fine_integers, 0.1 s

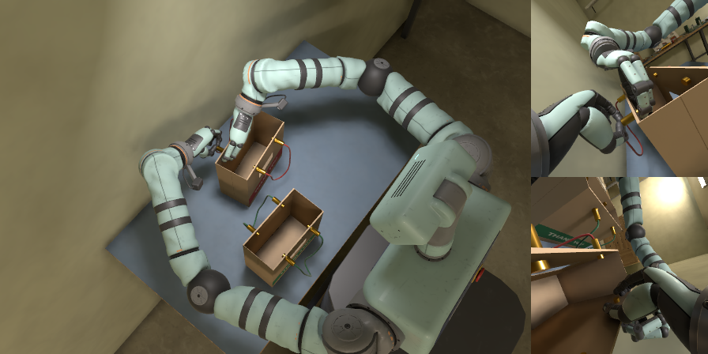R 573 12 173, 24 32 -92, -39 90 21, 25, tips 19 26 103, 18 60 106, 6 67 106. L 608 18 161, -17 -41 -90, -19 91 -38, 0, tips 13 -35 89, 16 -42 91, 5 -38 53. Base. Camera 172 406 1310, 23 -31 -92, -80 -60 0
57322,1158,17294,-5132,27650,3924,2541,1928,2561,10344,1788,6038,10552,619,6687,10567,60819,1819,16144,2203,-28656,5953,0,1287,-3459,8907,1619,-4194,9084,540,-3756,5314,0,0,0

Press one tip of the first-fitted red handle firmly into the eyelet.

57885,1065,17100,-4993,27659,3875,3046,1234,1785,10444,1785,6060,10555,321,6209,10533,60387,1609,16113,2128,-28716,5962,0,1642,-4490,8318,1872,-3060,8341,539,-3758,5303,-4,4,1
